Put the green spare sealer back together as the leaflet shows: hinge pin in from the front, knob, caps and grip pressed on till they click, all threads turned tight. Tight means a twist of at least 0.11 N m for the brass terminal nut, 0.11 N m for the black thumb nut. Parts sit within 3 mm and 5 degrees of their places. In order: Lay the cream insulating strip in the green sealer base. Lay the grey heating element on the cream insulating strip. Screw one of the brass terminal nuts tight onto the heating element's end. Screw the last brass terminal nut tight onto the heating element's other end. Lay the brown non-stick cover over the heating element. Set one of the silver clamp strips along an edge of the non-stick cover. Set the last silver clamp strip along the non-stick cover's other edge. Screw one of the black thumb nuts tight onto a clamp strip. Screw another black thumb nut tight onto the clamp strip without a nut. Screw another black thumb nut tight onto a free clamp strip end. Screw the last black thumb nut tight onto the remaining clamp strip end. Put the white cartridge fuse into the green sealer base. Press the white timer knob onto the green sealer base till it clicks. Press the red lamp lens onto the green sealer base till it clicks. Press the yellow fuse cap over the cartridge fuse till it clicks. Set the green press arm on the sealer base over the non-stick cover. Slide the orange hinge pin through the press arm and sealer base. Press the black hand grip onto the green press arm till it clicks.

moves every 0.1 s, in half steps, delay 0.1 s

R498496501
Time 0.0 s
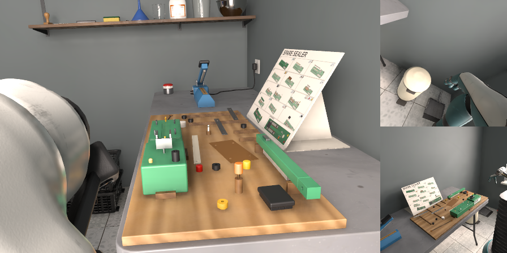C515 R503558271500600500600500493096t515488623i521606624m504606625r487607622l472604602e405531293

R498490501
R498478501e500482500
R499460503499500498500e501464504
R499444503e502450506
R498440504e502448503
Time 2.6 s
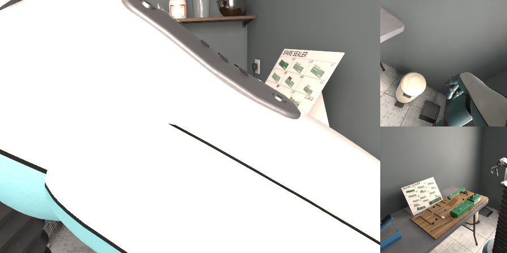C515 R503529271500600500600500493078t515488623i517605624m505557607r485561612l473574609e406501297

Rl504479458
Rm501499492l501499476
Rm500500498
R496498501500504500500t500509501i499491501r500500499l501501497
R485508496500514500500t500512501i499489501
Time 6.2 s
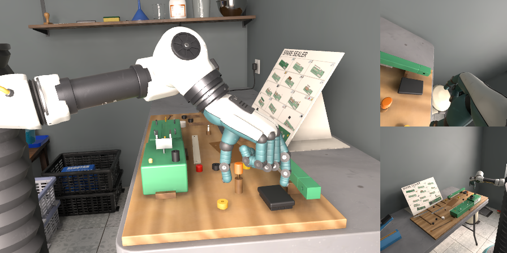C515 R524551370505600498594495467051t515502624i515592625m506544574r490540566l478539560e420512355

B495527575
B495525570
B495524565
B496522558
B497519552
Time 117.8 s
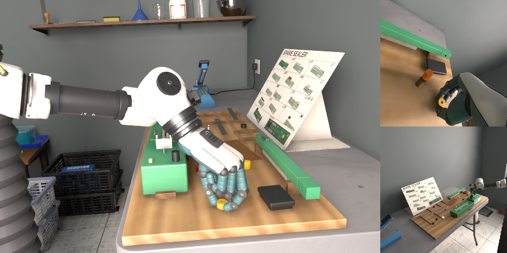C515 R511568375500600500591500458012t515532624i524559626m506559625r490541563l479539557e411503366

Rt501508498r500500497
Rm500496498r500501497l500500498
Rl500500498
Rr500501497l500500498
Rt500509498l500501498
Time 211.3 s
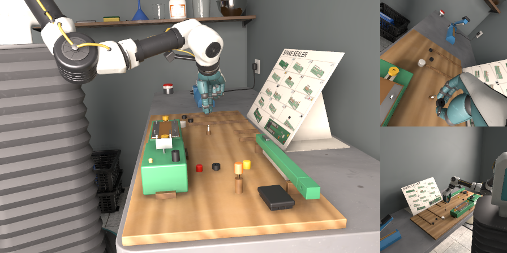C515 R510548480501600500511500599011t514531624i524558625m506557625r490542556l478542551e433505438

R446476464499440503500
R455480470499450503500
R466484480500464500500
R479490488500478500500
hold
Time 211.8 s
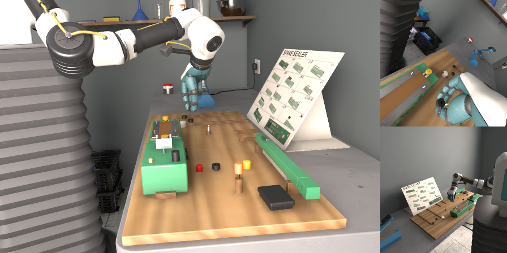C515 R500544473501600500469500595011t514531624i524558625m506557625r490542556l478542551e434500429

hold
hold
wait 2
R496496501t503512497m499494498r500501500
hold
hold
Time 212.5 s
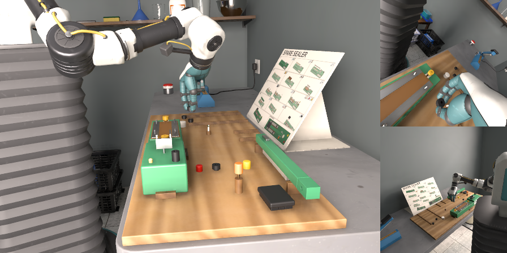C515 R499544473501600500467500594011t514531624i524558625m506557625r490542556l478542551e434500429

R498496501
hold
hold
Rt501513497 B500501498
B499504487
B497510471
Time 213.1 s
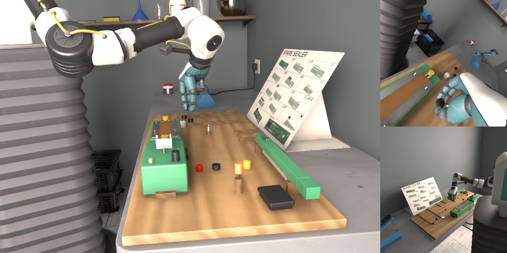C515 R499544472501600500467500594011t515531625i524558625m506556625r490543556l478542551e434500429

B495517455
R493494505500500500500 B494521443
B494523437
R497496502 B495522439
B495519446
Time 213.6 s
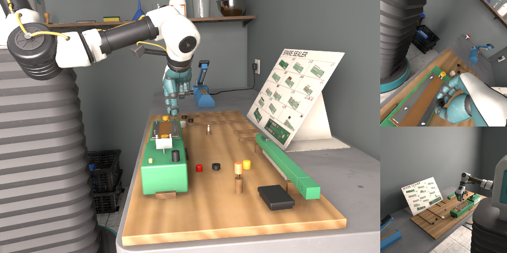C515 R485544458501600500483500599011t515531625i524558625m506556625r490543556l478542551e414500426

Rt500513496m500495497 B496514459
B498508477
hold
hold
hold
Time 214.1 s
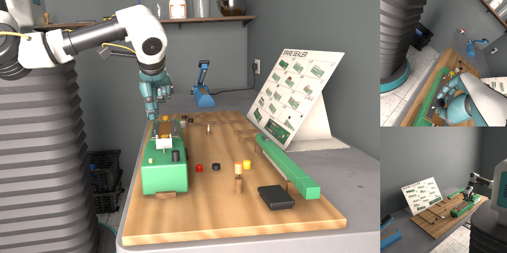C515 R474544449501600500496500600011t514532625i524558625m506557625r490543556l478542551e399499426

hold
hold
hold
hold
hold
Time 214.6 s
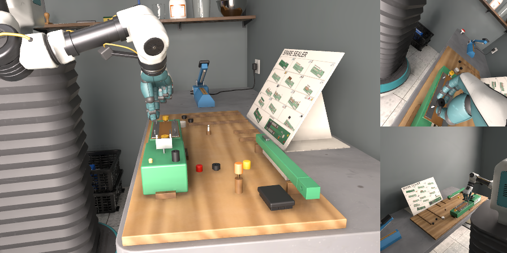C515 R474544449500600500496500600011t514532625i524558625m506557625r490543556l478542551e400499426

hold
R499502503
R499506503
R499508503
R500508500
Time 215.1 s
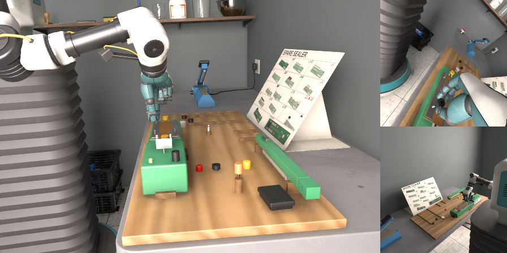C515 R474545449500600500496500600011t514532625i524558625m506557625r490543556l478542551e400500427

R501508502
R501508502
R501508502
R498508501
R499508503t502512497
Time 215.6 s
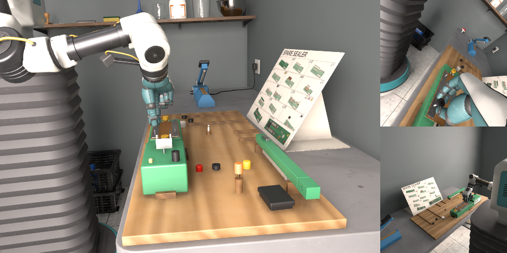C515 R475548449500600500496500600011t514532625i524558625m506557625r490543556l478542551e400501428

R499508503
R501508502
R500508500
R498508501
R498508501
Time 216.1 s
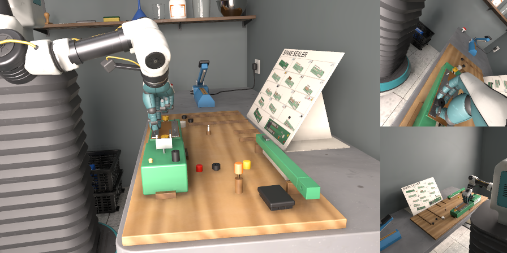C515 R475551449500600500496500600011t514531625i524558625m506556625r490543556l478542551e400502430

R498508501
R499506503
R499504503
hold
hold
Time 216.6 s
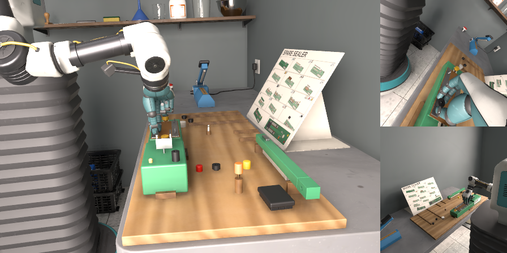C515 R475553449500600500496500600011t514531625i524558625m506556625r490543556l478542551e400503431

R498498501500538500500t502516495i499491497m500493497
R498500501500576500500t504526490i498487495m500489495r500500501l500500501
R498500501500594500500t504532486i496483493m499486493
R498498501500592500500t505532486r500501500
R499498503500588500500t505532486i496483493m499485492r500500499l501500500
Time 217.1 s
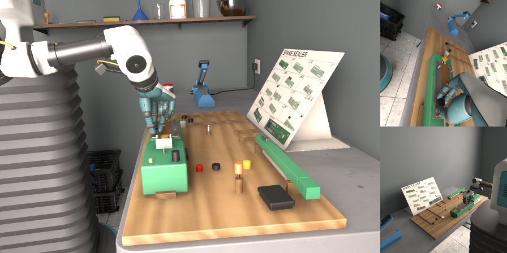C515 R475553449500600500543500590008t514533624i524557625m505555624r490543557l478542552e390502424

R502498503499586498500i497482493m501486493
R502498503499584498500m502487493r500500499
R499498503499586498500
R499498503500592500500
R499498503500598500500
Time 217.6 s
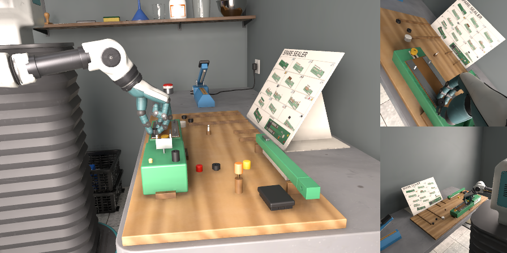C515 R475553448500600500593500537008t514533624i524557626m506555624r490543556l478542551e375506427

R499500503500604500500
R501498504497608499500
R501498504498614501500
R502500503498620501500
R501500502498622501500
